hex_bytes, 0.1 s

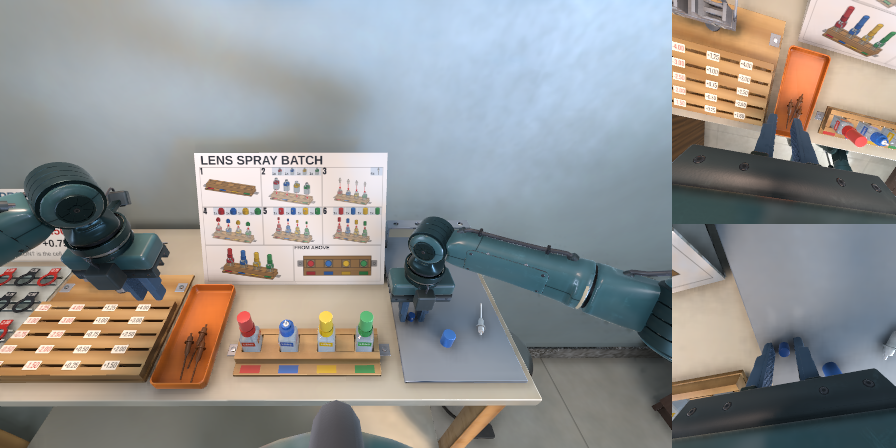R 157 542 351, 0 100 -2, 100 0 2, 27. L -308 401 303, 0 99 11, 100 0 2, 20. Base. Head 0 40. Camera 1363, 0 64 76, 100 0 0

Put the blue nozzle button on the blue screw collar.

800800800800800800EF0800800800800800800D0A800800800800800
